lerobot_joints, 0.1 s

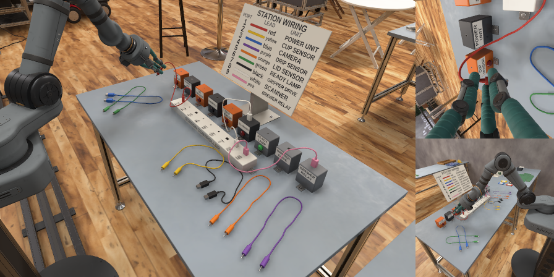R joints -33 2 30 119 37 -19 -133, 672 323 160, 68 23 -69, -46 -60 -65, 16. Torso joints 755. Base. Camera 178 -742 694, 45 64 -62, 82 -57 0
{"j1.pos": -33.4, "j2.pos": 2.4, "j3.pos": 29.8, "j4.pos": 118.5, "j5.pos": 37.3, "j6.pos": -18.8, "j7.pos": -133.3, "grip.pos": 13, "t1.pos": 754.5, "forward.pos": 0.0, "left.pos": 0.0, "turn_left.pos": 0.0}

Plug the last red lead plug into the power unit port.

{"j1.pos": -38.4, "j2.pos": 3.9, "j3.pos": 37.7, "j4.pos": 118.2, "j5.pos": 46.4, "j6.pos": -41.8, "j7.pos": -129.8, "grip.pos": 0, "t1.pos": 754.2, "forward.pos": 0.0, "left.pos": 0.0, "turn_left.pos": 0.0}
